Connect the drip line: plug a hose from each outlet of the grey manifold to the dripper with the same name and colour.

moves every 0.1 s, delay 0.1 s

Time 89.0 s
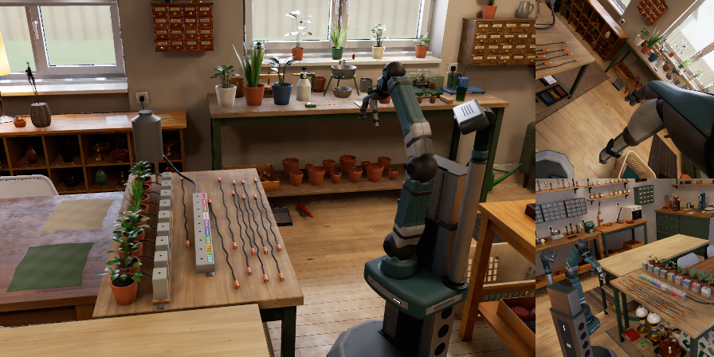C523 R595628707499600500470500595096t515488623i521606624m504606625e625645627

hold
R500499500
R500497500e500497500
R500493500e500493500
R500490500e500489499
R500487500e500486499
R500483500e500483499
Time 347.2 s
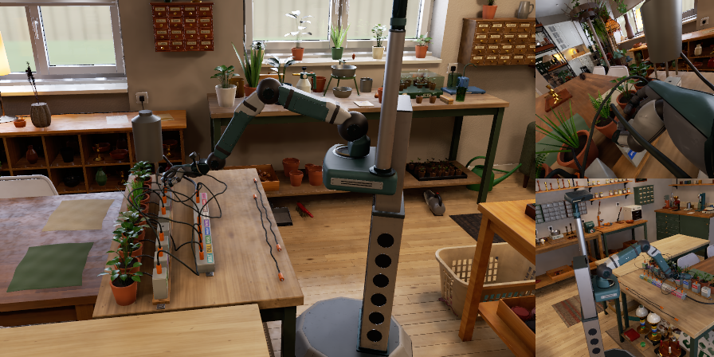C523 R394693703430550449443503582014t517527606i517569607m506544571e500596703

R511476506
R505467500502499499500i500499500
R509459490504497497500
R518458479505494496500
R529468466507491495500t501500500
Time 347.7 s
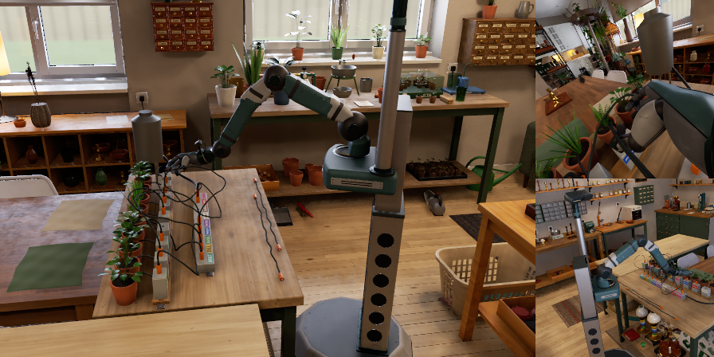C523 R399680704431553450443502582018t516524607i517570608m506543574e506584702

R537482456509488494500
R540491452509487494500
R541495451509486494500
R542496450508486495500
R543497449508485495500
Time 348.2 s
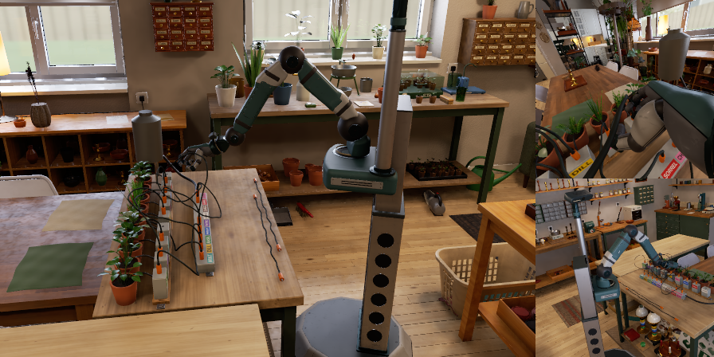C523 R418670684447566447427497569018t517524607i517570608m506543574e520567694

R543498448507485496500
R542499449506485497500
R542499449506485497500
R543500448506484497500
R543500448505484498500
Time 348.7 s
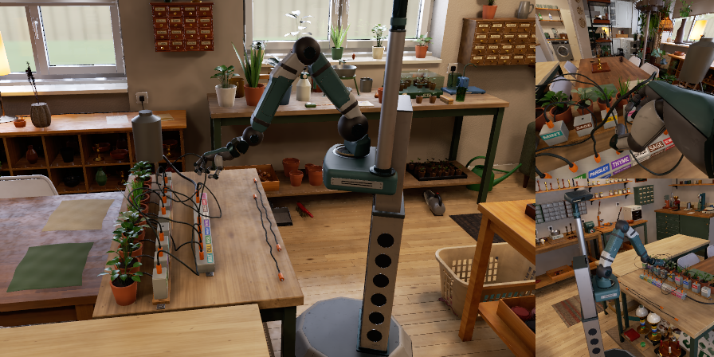C523 R441669659465576445412494547018t517524607i517570608m506543574e532559686

R543500448505484498500
R543500448505483498500
R544500448505482498500
R544501448505482499500
R544502448504482499500
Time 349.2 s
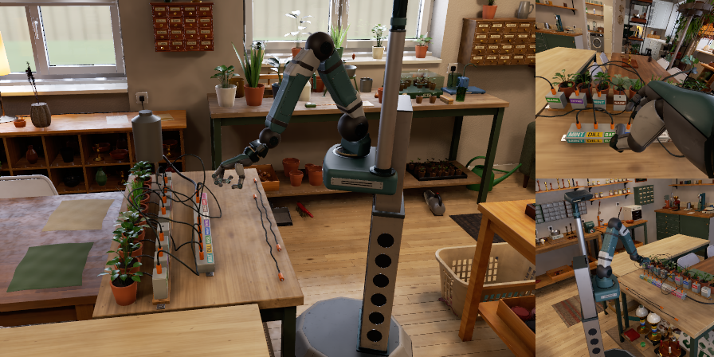C523 R464669634484582446402494519018t517524607i517570608m506543574e542554679

R544505447504482499500
R544507448503482500500
R544511448503482500500
R543515449502483500500
R543519450502484500500
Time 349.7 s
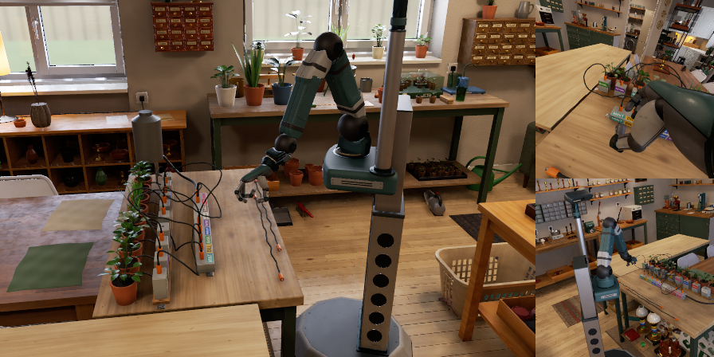C523 R487672609501586450401493487018t517524607i517570608m506543574e548554670

R540525453502485500500
R533538461503486500500
R525550471503489501500
R515555483503493501500
R507554492502496501500
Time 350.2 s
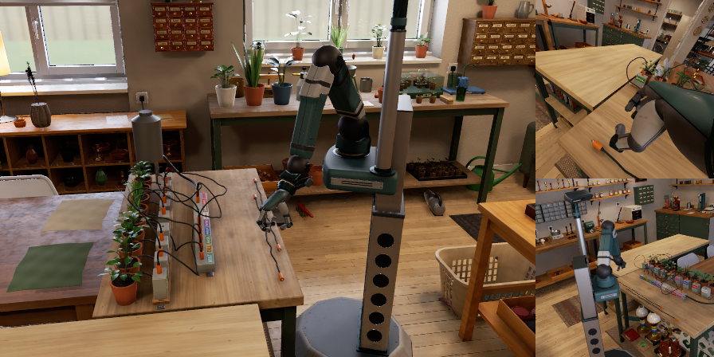C523 R505689589512589456408494462018t517524607i517570608m506543574e544564652

R503548497502497501500
R502542498502498501500
R501535498502498500500
R501529499502498500500
R501521500
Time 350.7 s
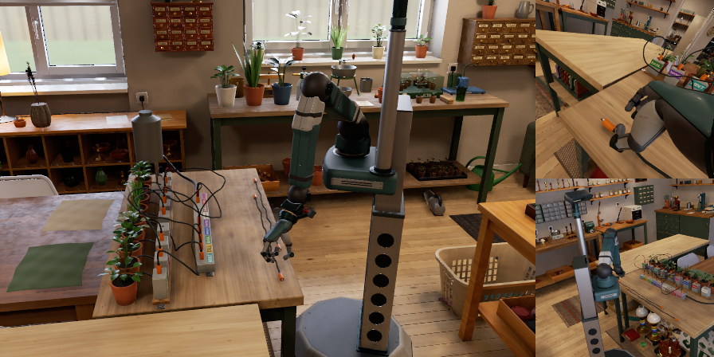C523 R507715587514591462410495456018t517524607i517570608m506543574e535585637

R500515501
R500508500
hold
hold
hold
